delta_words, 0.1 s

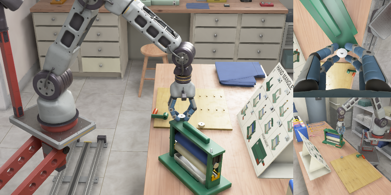R 126 750 1241, 0 100 0, -100 0 0, 14, tips 19 -16 147, 18 15 146, -18 15 146, -18 -15 147. Base. Camera 947, -1 47 88, 100 1 0

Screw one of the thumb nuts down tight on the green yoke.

R right 0 tipaway 0 open 6t500498500i500503501m500503500r500497500 B500500500
